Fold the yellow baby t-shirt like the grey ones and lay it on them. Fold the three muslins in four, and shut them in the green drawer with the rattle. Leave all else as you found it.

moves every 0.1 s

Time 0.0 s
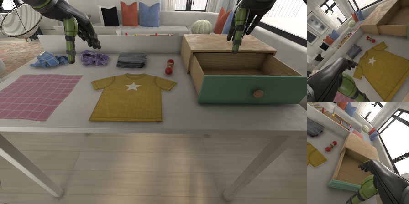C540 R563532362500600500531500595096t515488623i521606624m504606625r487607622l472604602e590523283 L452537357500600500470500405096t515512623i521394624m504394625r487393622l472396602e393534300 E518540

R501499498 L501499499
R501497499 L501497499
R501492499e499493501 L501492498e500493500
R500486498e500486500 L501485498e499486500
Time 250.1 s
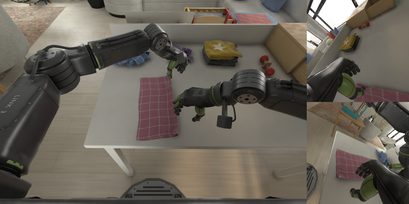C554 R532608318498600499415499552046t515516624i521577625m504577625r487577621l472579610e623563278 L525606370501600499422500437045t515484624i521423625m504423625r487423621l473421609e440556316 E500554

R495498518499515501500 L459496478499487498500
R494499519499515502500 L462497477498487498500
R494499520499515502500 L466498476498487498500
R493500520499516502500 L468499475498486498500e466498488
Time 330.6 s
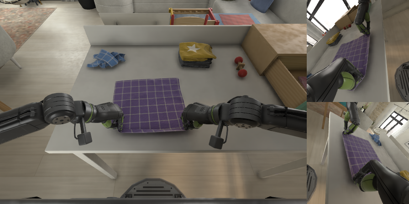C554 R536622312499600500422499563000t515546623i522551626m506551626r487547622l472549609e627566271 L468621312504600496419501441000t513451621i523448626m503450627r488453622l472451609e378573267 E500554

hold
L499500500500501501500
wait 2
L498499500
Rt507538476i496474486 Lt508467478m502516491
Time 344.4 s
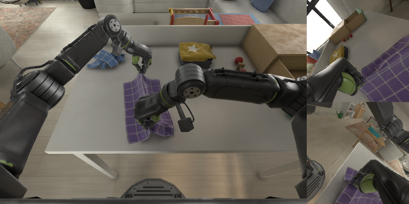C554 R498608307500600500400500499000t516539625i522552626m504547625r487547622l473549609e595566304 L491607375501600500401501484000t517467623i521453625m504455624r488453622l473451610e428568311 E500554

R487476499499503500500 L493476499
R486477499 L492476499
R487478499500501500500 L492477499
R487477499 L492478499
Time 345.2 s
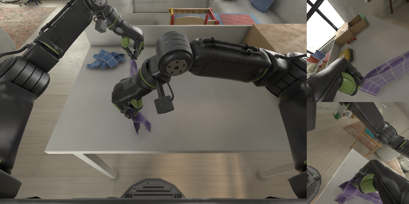C554 R485587307500600499400500503000t516539625i522552626m504547625r487547622l473549609e583555312 L484586375500600500401500483000t517467623i521453625m504455624r488453622l473451610e423558312 E500554

R487483499 L491483499
R491488499 L494487499
R496493499 L498494499
L500498499499500501500
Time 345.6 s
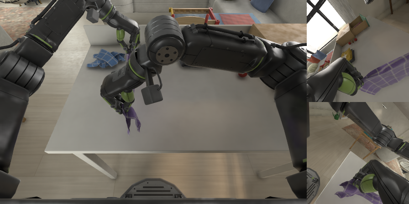C554 R481582307500600499400501503000t516539625i522552626m504547625r487547622l473549609e578551314 L481581376501600500401501483000t517467623i521453625m504455624r488453622l473451610e422556312 E500554

hold
hold
hold
hold
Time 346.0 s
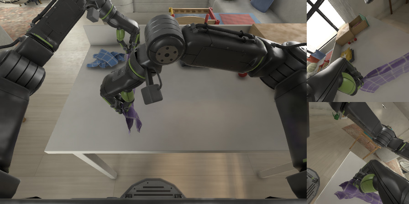C554 R481582307500600499400500503000t516539625i522552626m504547625r487547622l473549609e578551314 L481581375500600499401500483000t517467623i521453625m504455624r488453622l473451610e423555312 E500554

hold
hold
R501500499
hold
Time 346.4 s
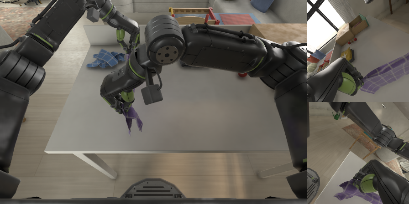C554 R481582307500600499400500503000t516539625i522552626m504547625r487547622l473549609e578551314 L481581375500600499401500483000t517467623i521453625m504455624r488453622l473451610e423555312 E500554

hold
hold
hold
hold
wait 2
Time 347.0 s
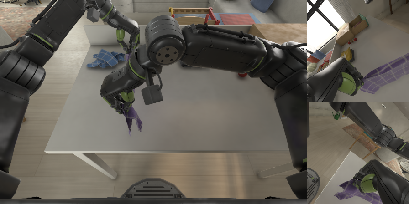C554 R481582307500600499400500503000t516539625i522552626m504547625r487547622l473549609e578551314 L481581375500600499401500483000t517467623i521453625m504455624r488453622l473451610e423555312 E500554

R502504498500501500500 L503503499501499500500
R503509498 L504509499
R506514497501502501500 L506514499501498500500
R508517497 L509517499
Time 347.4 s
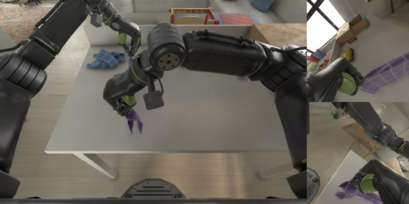C554 R483586307500600500400500505000t516539625i522552626m504547625r487547622l473549609e580554313 L482585376500600500402500481000t517467623i521453625m504455624r488453622l473451610e423558312 E500554

R512517497 L513516499
R515514498 L517514499
R518512499 L519512499
R520512499 L520511499
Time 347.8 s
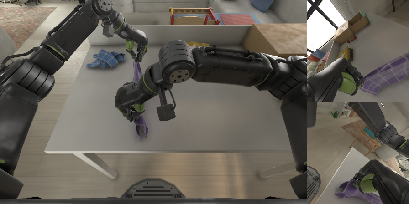C554 R488593307499600500400499505000t516539625i522552626m504547625r487547622l473549609e587558310 L489592376500600500402500481000t517466623i522452625m504456624r488453622l473451610e426561312 E500554

R521512498 L520511499
R520513498 L519512499
R518514499 L517513499
R516514499 L516514499
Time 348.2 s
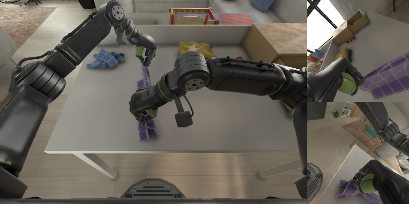C554 R497599307499600500400499505000t516539625i522552626m504547625r487547622l473549609e595562305 L497598376500600500402500481000t517466623i522452625m504456624r488453622l473451610e431564313 E500554

R515515499 L515515499
R515516499e514503489 L515516498
R515516499e515504488 L515516499
R515516499 L515516499
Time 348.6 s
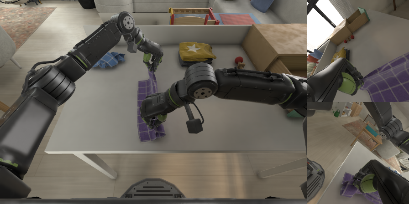C554 R503605307500600500400500505000t516539625i522552626m504547625r487547622l473549609e602565300 L503604376500600500402500481000t517466623i522452625m504456624r488453622l473451610e436567313 E500554

R515516499 L515516499
R515516499 L515515499
R515515499 L515514499
R515515499 L515515498
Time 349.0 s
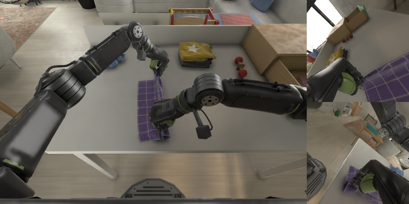C554 R510614307499600500400499505000t516539625i522552626m504547625r487547622l473549609e608568294 L510613376500600500402500481000t517466623i522452625m504456624r488453622l473451610e442570313 E500554

R515515499t506545472 L516514498
R516514499 L516514499
R517513499 L516513499
R517513499500501499500 L516512499
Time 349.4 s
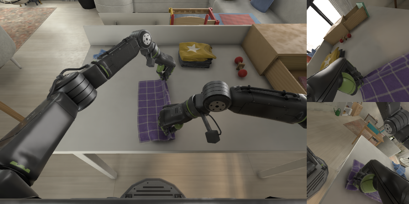C554 R517620307499600500400499505000t516539625i522552626m504547625r487547622l473549609e614569288 L518619376500600500402500481000t517466623i522452625m504456624r488453622l473451610e450572313 E500554

R513510499 L513509499e515497499
R509506499 L509506499e511496500
R504502499 L503502499e505497500
R501500499 L501499499
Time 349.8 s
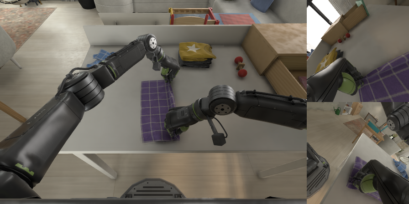C554 R522623307500600500400500506000t516539625i522552626m504547625r487547622l473549609e617569284 L522623376500600500402500481000t517466623i522452625m504456624r488453622l473451610e454571313 E500554

hold
R499499499
hold
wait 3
R498499499 L497498499
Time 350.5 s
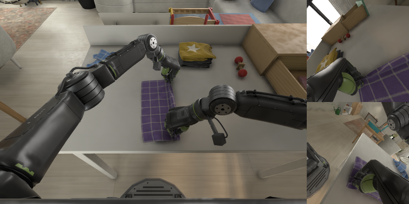C554 R522623307500600500400500506000t516539625i522552626m504547625r487547622l473549609e617569284 L522622376500600500402500481000t517466623i522452625m504456624r488453622l473451610e455570313 E500554

hold
R498499499
L499499498
hold
hold
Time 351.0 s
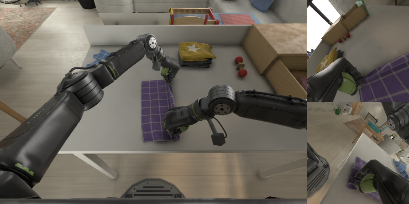C554 R522623307500600500400500506000t516539625i522552626m504547625r487547622l473549609e617569285 L522622376500600500402500481000t517466623i522452625m504456624r488453622l473451610e454570313 E500554

hold
R502499499 L502499499500499499500
R505499499 L504499499500498499500
R509499498 L508498498500497500500e506495501
R511498498 L510498498500496500500e508493502
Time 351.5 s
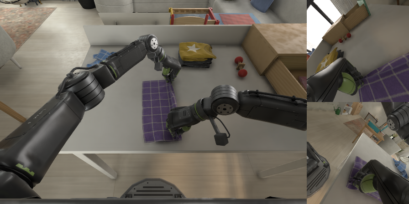C554 R524623307500600500400500506000t516539625i522552626m504547625r487547622l473549609e618569283 L524622376500600500402500478000t517466623i522452625m504456624r488453622l473451610e455570313 E500554

R512498499 L511498499500496500500e510494500
R511499499 L510499499501497500500e510496500
R509499499 L509499498501497500500e508497501
R506499499 L505498499e506496501
